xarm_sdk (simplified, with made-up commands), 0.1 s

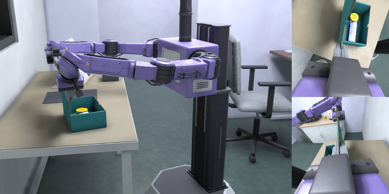R 657 -98 263, 2 98 -21, 100 -2 -2, 6. L 661 156 182, -4 -61 -79, -100 3 3, 5. Base. Camera 855 1446 585, -36 -88 -31, -92 38 -2
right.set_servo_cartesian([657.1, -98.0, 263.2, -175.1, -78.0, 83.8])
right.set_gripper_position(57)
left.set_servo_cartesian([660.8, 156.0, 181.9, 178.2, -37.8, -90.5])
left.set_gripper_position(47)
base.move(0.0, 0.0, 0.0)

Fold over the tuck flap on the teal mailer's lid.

right.set_servo_cartesian([654.0, -98.2, 262.5, -181.0, -78.0, 89.6])
right.set_gripper_position(0)
left.set_servo_cartesian([659.5, 156.4, 181.1, 179.5, -38.1, -91.3])
left.set_gripper_position(0)
